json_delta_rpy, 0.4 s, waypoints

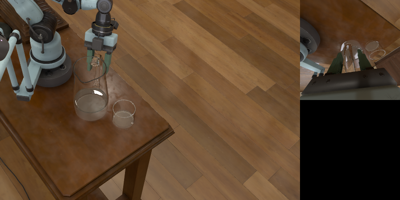R 191 -71 128, -4 -38 -93, 99 -15 2, 46. Camera 323 -858 947, 5 64 -77, 99 6 12

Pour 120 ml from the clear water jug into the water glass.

{"arm": {"position": {"x": -0.3, "y": -1.8, "z": -12.5}, "rotation": {"roll": -15.6, "pitch": 2.9, "yaw": 0.5}}}
